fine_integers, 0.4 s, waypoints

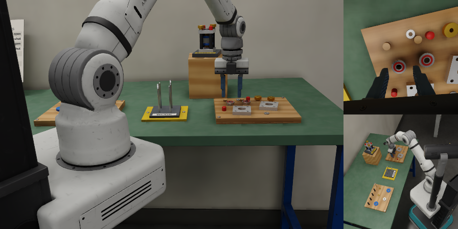R 660 18 62, 0 0 -100, 45 -89 0, 42. Base. Camera -334 -543 383, 72 61 -33, 63 -78 -4
66046,1773,6213,-30532,-7327,-51,4242,0,0,0

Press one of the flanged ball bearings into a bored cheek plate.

65996,2063,5415,-30527,-7330,-98,4242,18,-1,1
